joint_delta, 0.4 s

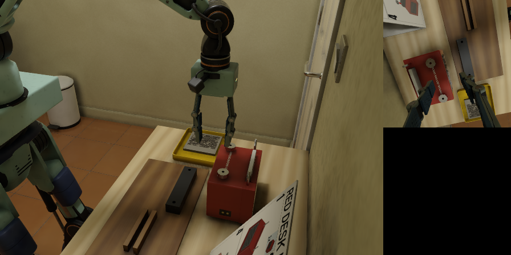R joints 7 42 21 84 -17 56 -73, 599 62 208, 2 0 -100, -100 0 -2, 60. Torso joints 428. Base. Camera 745 -616 660, -24 81 -53, 96 29 0

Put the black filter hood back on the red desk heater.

R518455492683491370522500 B500500500
